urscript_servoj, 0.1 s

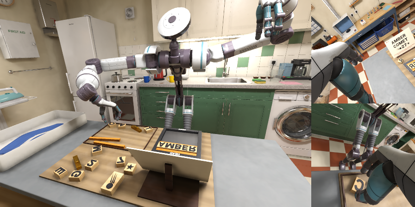R joints 112 68 -102 104 120 -89 -113, 526 -366 886, -2 1 -100, -82 58 2, 53, tips 21 22 153, 30 94 155, 6 95 154. L joints 42 105 19 117 101 -80 32, 535 451 1346, 0 0 -100, -100 0 0, 119, tips 21 14 152, 30 -130 154, 6 -130 154. Torso joints 447. Base. Camera 1287 231 1288, -90 -31 -32, -31 95 -5
servoj([1.9558, 1.1953, -1.7864, 1.8218, 2.0999, -1.5505, -1.9770]) # right
rq_move(142) # right
set_thumb([0.021, 0.022, 0.153]) # right
set_index([0.030, 0.094, 0.155]) # right
set_middle([0.006, 0.095, 0.154]) # right
servoj([0.7263, 1.8342, 0.3234, 2.0486, 1.7595, -1.4024, 0.5525]) # left
rq_move(0) # left
set_thumb([0.021, 0.014, 0.152]) # left
set_index([0.030, -0.130, 0.154]) # left
set_middle([0.006, -0.130, 0.154]) # left
set_torso([0.447])
set_base([0.000, 0.000, 0.0000])

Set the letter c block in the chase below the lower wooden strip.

servoj([1.9514, 1.1927, -1.7870, 1.8146, 2.1063, -1.5498, -1.9740]) # right
set_index([0.030, 0.094, 0.154]) # right
set_middle([0.006, 0.094, 0.154]) # right
servoj([0.7251, 1.8351, 0.3237, 2.0484, 1.7597, -1.4015, 0.5525]) # left
set_base([0.000, 0.000, 0.0001])
